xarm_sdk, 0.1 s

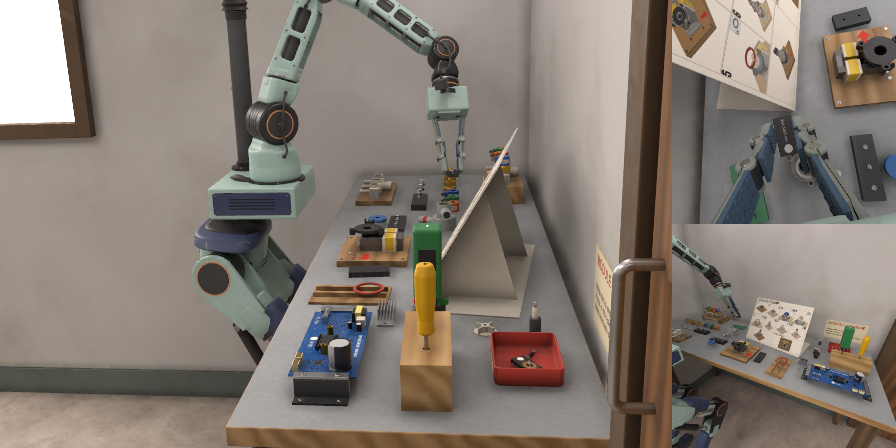R 479 -115 169, 8 -51 -86, -99 -15 0, 23. Base. Camera 507 -1935 556, -16 95 -28, 99 15 -5
arm.set_servo_cartesian([478.8, -114.9, 169.0, 179.9, -31.0, -81.3])
arm.set_gripper_position(139)
base.move(0.0, 0.0, 0.0)

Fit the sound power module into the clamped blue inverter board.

arm.set_servo_cartesian([478.7, -115.3, 169.2, 179.9, -30.9, -81.3])
arm.set_gripper_position(0)
base.move(-1.6, -8.2, 0.0)
